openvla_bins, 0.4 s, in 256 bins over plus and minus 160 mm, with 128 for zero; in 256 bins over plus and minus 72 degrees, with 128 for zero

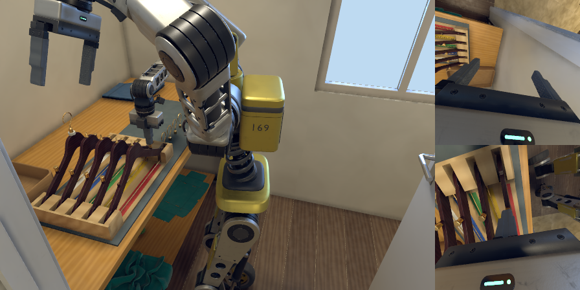R -255 -16 1153, -1 83 56, 96 17 -24, 0. L -274 -119 550, -22 94 24, -21 19 -96, 110. Base. Camera 1166, 0 -83 -56

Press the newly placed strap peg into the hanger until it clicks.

128 123 124 128 128 128 0 128 128 128 128 128 128 255 128 128 128
